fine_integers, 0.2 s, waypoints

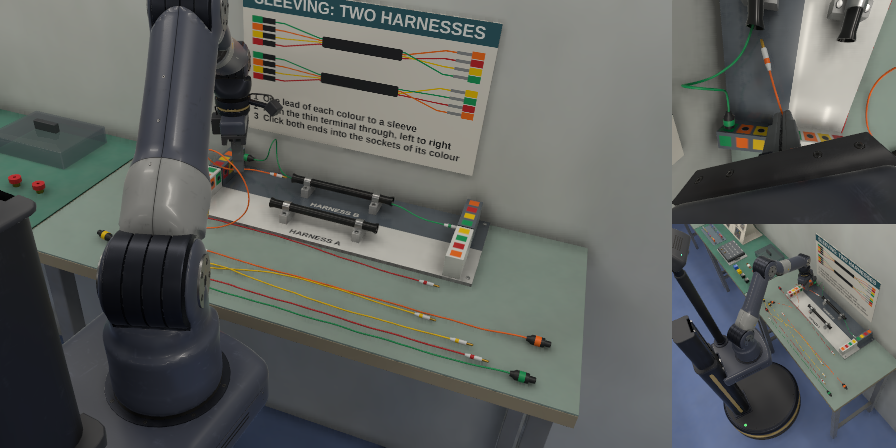R 572 229 65, 3 -4 -100, -87 -50 0, 1. Base. Camera -381 -430 691, 76 34 -55, 44 -89 6
57215,22891,6521,27004,-15612,684,132,0,0,0

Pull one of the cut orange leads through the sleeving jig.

57218,22816,6528,27012,-15602,695,0,-2,6,2
